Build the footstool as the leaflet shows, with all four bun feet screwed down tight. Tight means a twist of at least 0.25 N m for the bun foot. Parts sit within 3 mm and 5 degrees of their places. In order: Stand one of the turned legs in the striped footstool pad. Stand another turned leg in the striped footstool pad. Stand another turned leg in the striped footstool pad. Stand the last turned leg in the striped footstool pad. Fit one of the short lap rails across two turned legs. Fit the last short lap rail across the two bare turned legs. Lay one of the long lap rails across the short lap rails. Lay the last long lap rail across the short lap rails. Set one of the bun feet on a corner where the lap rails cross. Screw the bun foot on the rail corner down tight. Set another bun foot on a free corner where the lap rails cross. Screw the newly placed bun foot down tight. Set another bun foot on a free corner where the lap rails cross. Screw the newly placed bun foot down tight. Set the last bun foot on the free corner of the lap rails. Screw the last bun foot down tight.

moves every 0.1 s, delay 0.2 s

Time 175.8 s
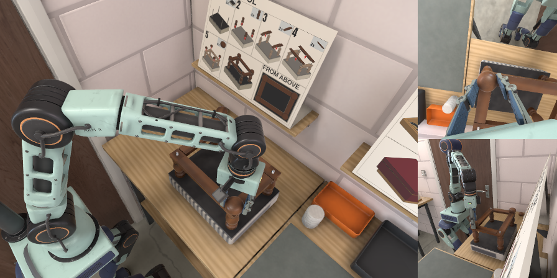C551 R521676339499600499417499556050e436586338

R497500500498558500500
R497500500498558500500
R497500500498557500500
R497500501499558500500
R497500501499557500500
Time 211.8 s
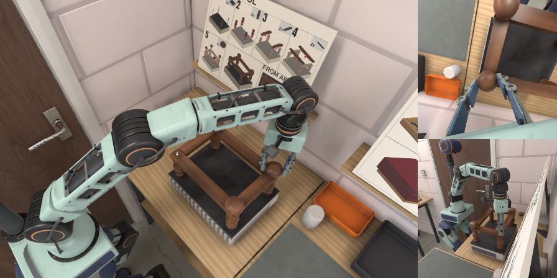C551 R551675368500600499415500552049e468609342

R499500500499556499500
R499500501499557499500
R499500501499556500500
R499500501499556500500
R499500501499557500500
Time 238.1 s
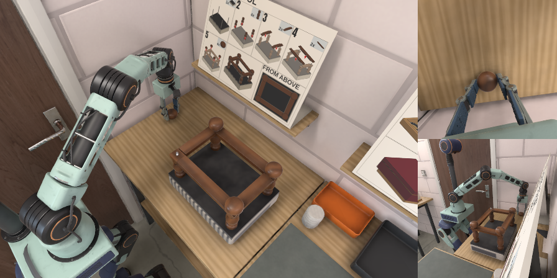C551 R461722469500600499435500424050e443619390

R500496499500500500490
R500488499500500500490
R501478495500499500500
R503469489500498500500
R505464478500495500500
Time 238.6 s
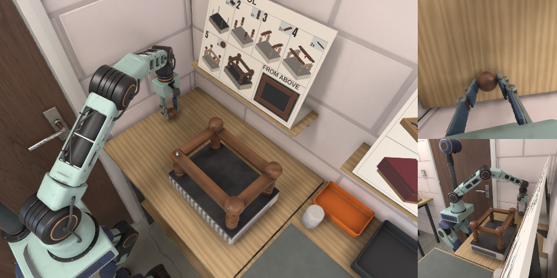C551 R461717469501600499436500424049e443617389

R507464468500493500500
R508468461500491500500
R509471459500490501500
R509472457499490501500
R509474455499490501500
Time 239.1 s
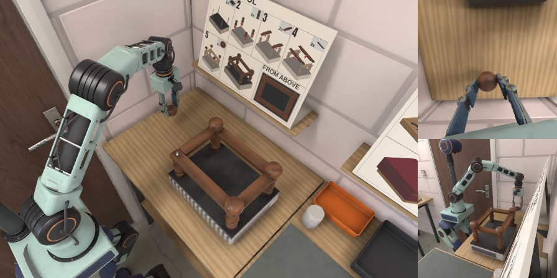C551 R465699451501600501447502415049e441600371

R510475455499490500500
R509475456499490501500
R509475455498490501500
R510476455498490500500
R510477455499490500500
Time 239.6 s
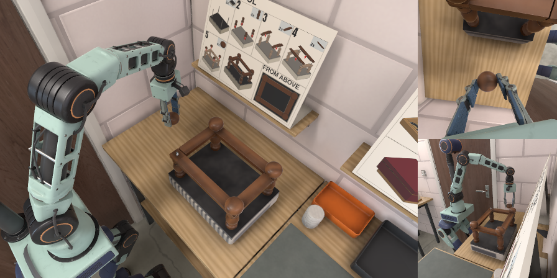C551 R469685426501600501464501407049e433588350

R510477453499490501500
R510477453499489501500
R510478454499489501500
R509481456499490500500
R509485458499491500500
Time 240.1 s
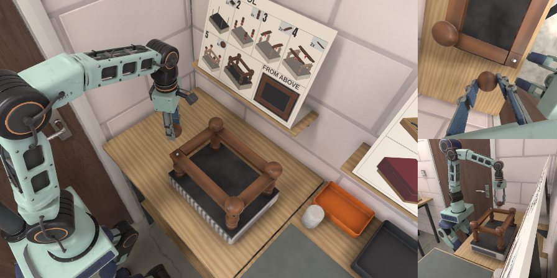C551 R474673401501600501483501401049e418581336

R507493467498493500500
R505503479498495501500
R503507490
R501505496
hold
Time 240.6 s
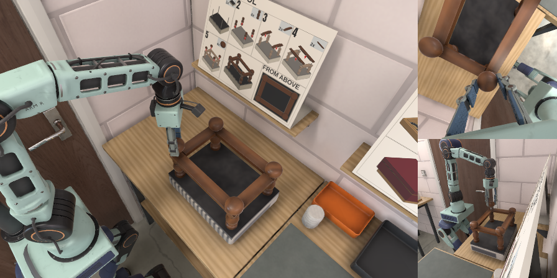C551 R478670386500600499495499400049e411580333

hold
hold
R500501500501500499500
R499502500
R499503499501499499500
R499505499500499499500
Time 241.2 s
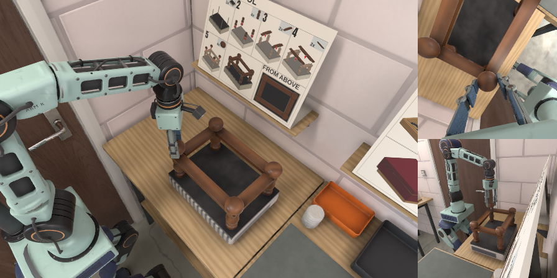C551 R477671385501600500495500400049e410580333

R500505500
R500505501
R500505500
R500505500
R500505500
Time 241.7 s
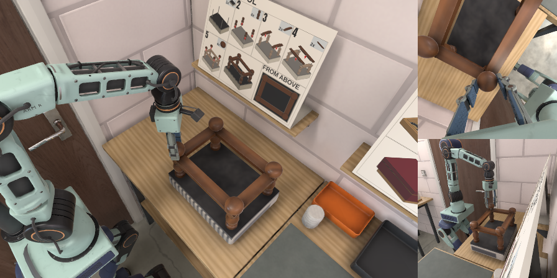C551 R477674385502600500496500400049e410580333

hold
R500500500500500500500
hold
hold
hold
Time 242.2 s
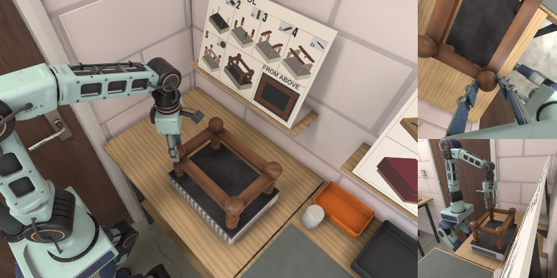C551 R477675385502600499496499400049e410580333

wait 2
R500500501501512500500
R500500501502525500500
R500500501502539499500
R500500501502549499500
R500500501501553499500
R500500501501554499500
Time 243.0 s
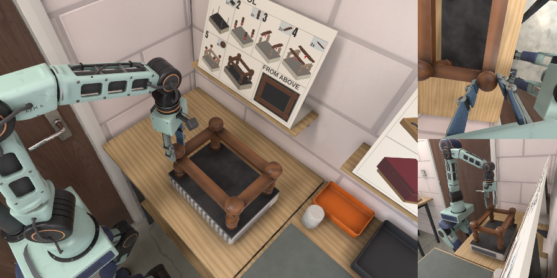C551 R477675385502600499435501424049e411580333

R500500500500554499500
R500500500500555499500
R499500500500555499500
R499500500500555499500
R499500500500554499500
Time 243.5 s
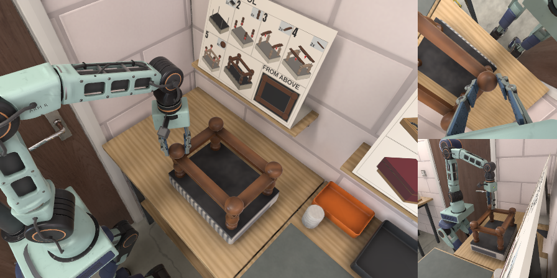C551 R478675385500600498400500507049e412580333

R498500500499555499500
R498500500499555499500
R498500500499555500500
R497500500499554500500
R497500501499554500500
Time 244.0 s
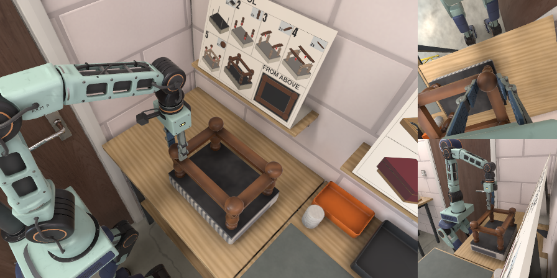C551 R478675385499600499456500590049e413580333

R497500501499554500500
R497500501499554500500
R497500502499555501500
R497500502500555501500
R497500502500555501500
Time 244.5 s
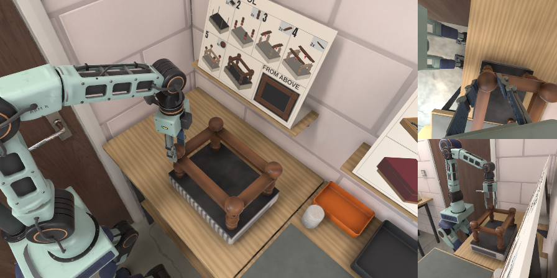C551 R478675385498600501563500578049e412580333

R497500503500554501500
R498500503500554500500
R498500503500554500500
R498500503500554501500
R498500503500551500500
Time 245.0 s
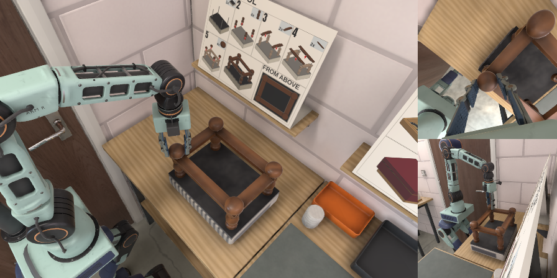C551 R478675384500600502600500496049e411580333

R499500503500531500500
R499500503500510500500
hold
R499500503501500500500
hold
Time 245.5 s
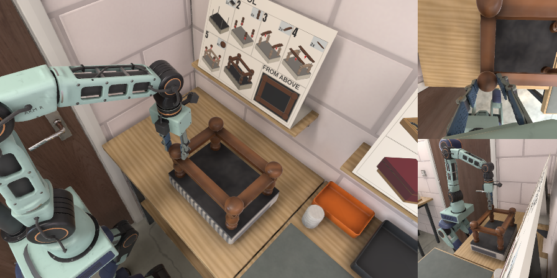C551 R477675385500600502586501449049e410580333

hold
R500500501501500500500
hold
hold
hold
R500500500
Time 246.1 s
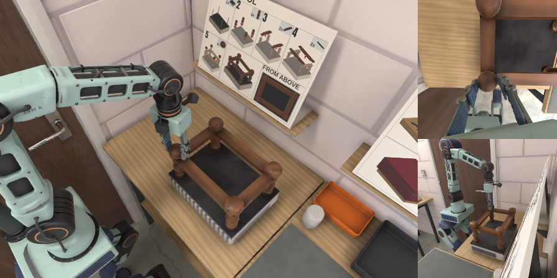C551 R477675385501600503586501448049e410580332

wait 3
R500500500500498500514
R500500501499488500509
R499500503498475499500
R499500502499461499500
R499500501500450500500
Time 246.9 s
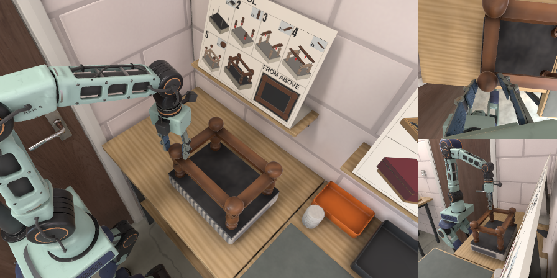C551 R477675385501600501594499466058e410580333

R500500500500445501500
R500500500500444501500
R500500500501444501500
R500500500501444501500
R501500500500444500500
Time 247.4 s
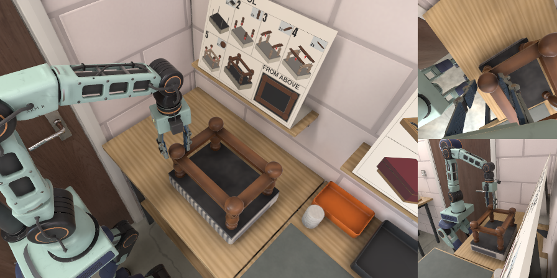C551 R477675385500600502579499562058e411580333

R500500500500444500500
R500500500500444501500
R500500500501444501500
R500500500501444500500
R500500499500445500500
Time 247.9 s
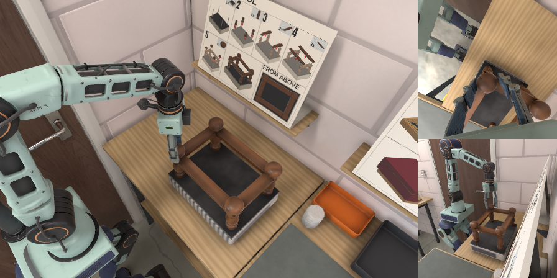C551 R477675385498600501483499599058e412580333

R500500500500445500500
R500500501500444501500
R500500500500444501500
R500500500500444500500
R500500499501443500500
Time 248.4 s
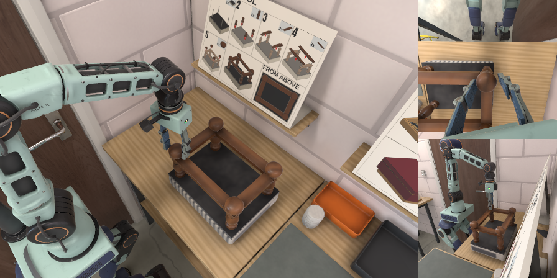C551 R477675385498600499406499533058e413580334

R500500500501444500500
R501500500500445500500
R500500500500447500500
R500500500500468500500
R500500500500489500500
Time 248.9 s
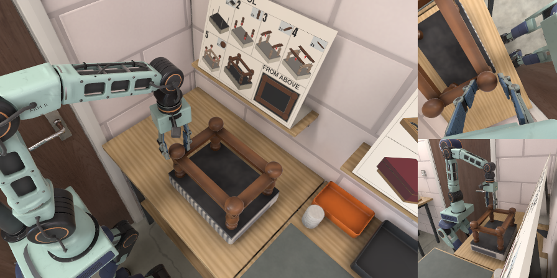C551 R477675385500600499424500435058e412580333

hold
hold
R500500500501512499460
R500500500501526499460
R500500500501540499460
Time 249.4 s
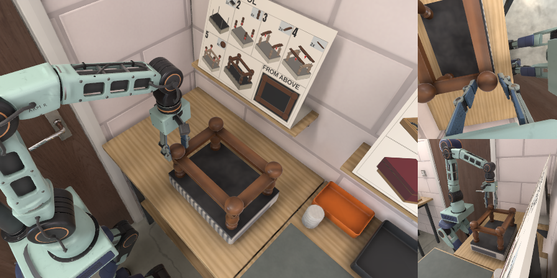C551 R477675385501600499426500432056e411580333

R501500500500550499490
R501500500500555499490
R500500500500557499490
R500500500500556499500
R499500500499555499500
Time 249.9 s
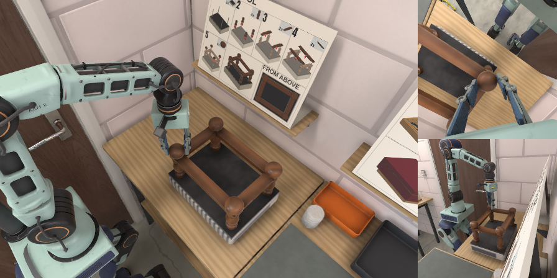C551 R478675385500600499402501519049e412580334

R499500500499555499500
R499500500499556499500
R498500500499556499500
R498500501498556499500
R498500501498555499500
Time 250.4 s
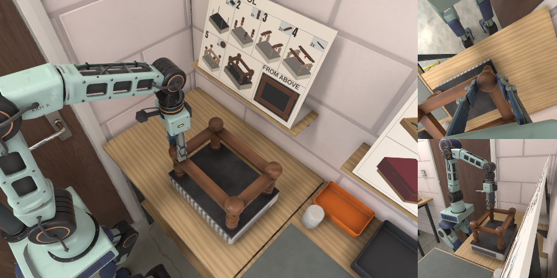C551 R478675385499600500479500598049e412580334

R498500501499556500500
R498500502499556500500
R498500502499556500500
R498500502500555500500
R498500503500556500500
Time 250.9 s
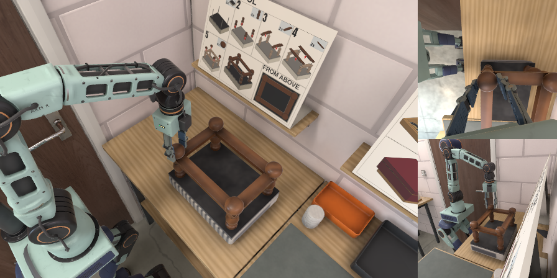C551 R478675385499600500568501573049e412580334

R498500503500556500500
R499500503500556500500
R499500503500555500500
R499500504500552499500
R500500504500532499500
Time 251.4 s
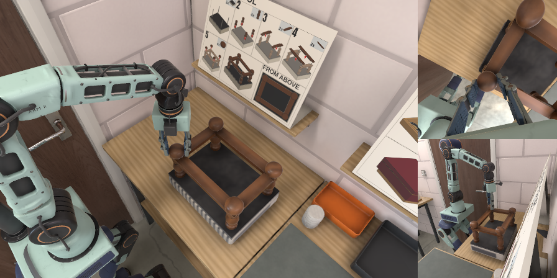C551 R477675384499600501597501476049e411580333

R500500503500511499500
hold
hold
R500500501500500500500
hold
hold
